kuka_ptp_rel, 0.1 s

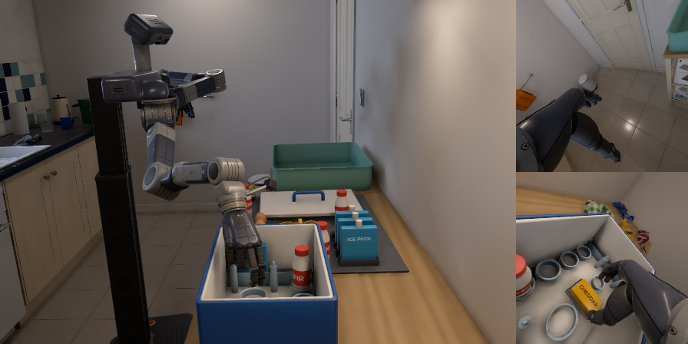R joints 85 64 -37 46 19 -68 23, 286 -825 126, 0 0 -100, 16 -99 0, 66, tips 15 6 124, 24 87 126, 6 87 125, -10 40 66, -22 39 59. L joints 41 103 84 99 -67 -97 -93, 162 627 273, 0 0 -100, -71 -71 0, 96, tips 15 12 123, 21 -106 124, 4 -106 125, -13 -107 122, -28 -104 102. Torso joints 640. Base. Camera 176 -1744 612, 14 95 -27, 99 -16 -4

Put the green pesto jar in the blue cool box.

R: PTP_REL {A1 1.20, A2 -0.03, A3 0.09, A4 2.46, A5 3.42, A6 -1.21, A7 -5.25}
